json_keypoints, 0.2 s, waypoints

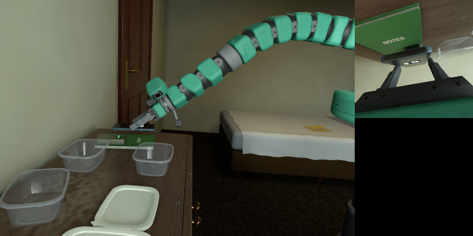R 877 7 85, 80 8 -59, -11 99 -1, 70. Camera 686 874 310, 5 -97 -22, -100 -6 6
{"arm": {"points": [781.0, -3.2, 155.8, 882.2, -38.2, 85.4, 872.1, 51.5, 84.2]}}

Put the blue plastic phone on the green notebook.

{"arm": {"points": [791.5, -57.1, 146.3, 894.1, -84.3, 77.4, 883.0, -4.7, 76.4]}}
